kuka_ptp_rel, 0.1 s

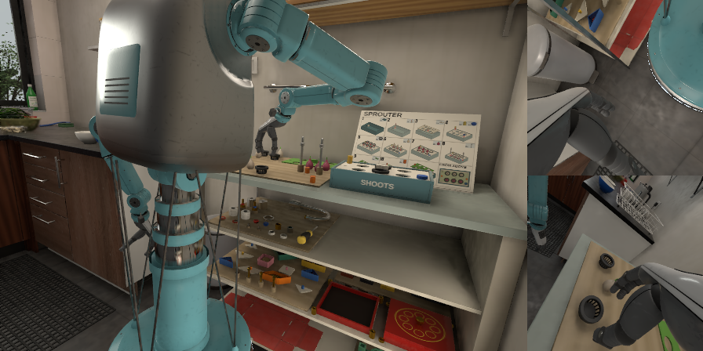R joints 74 35 -90 115 63 -50 5, 385 -15 858, 0 -1 -100, 21 98 -1, 61, tips 15 9 124, 24 85 125, 6 85 125. L joints -17 27 -38 58 -10 -25 49, 28 341 444, -54 17 -83, -84 -1 54, 96, tips 15 12 123, 21 -106 124, 4 -106 125. Torso joints 293. Base. Camera -438 -659 1007, 76 61 -23, 63 -78 4

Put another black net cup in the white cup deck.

R: PTP_REL {A1 -0.21, A2 -0.74, A3 -0.02, A4 -0.06, A5 -0.74, A6 -0.30, A7 0.80}
L: PTP_REL {A1 0.00, A2 -0.01, A3 0.01, A4 -0.05, A5 -0.02, A6 0.06, A7 0.01}
